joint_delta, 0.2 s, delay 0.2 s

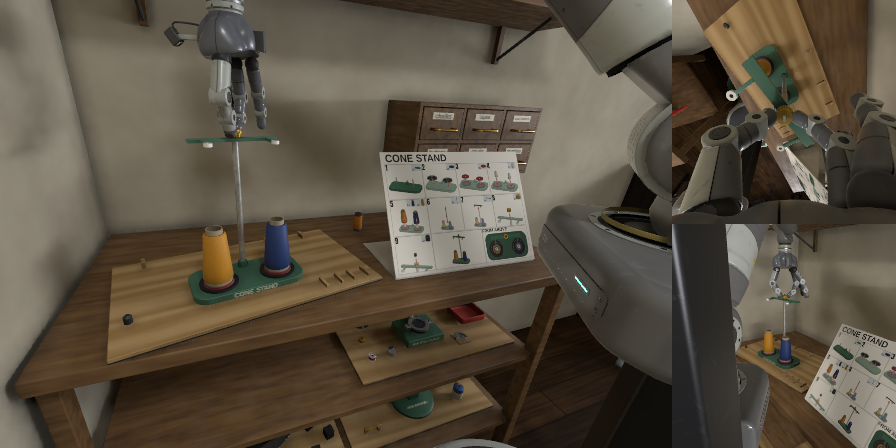R joints 20 37 20 66 -40 94 45, 704 -101 1108, 0 0 -100, 26 -97 0, 19, tips 0 -21 176, 30 94 176, 0 21 178, -30 95 176. Torso joints 754. Base. Camera 347 447 1170, 24 -89 -38, -96 -28 5

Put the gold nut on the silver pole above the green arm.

R457491423504553488941485t500509497i500501500m500485495r500500500
